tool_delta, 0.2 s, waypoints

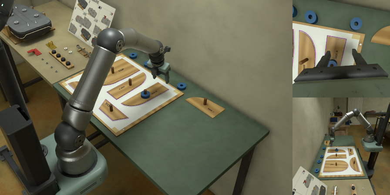R 49 1016 1322, 13 97 20, 83 0 -56, 68. Base. Camera 1119, -2 65 76, 100 3 0

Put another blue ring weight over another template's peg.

R549536514499494507500 B500500500
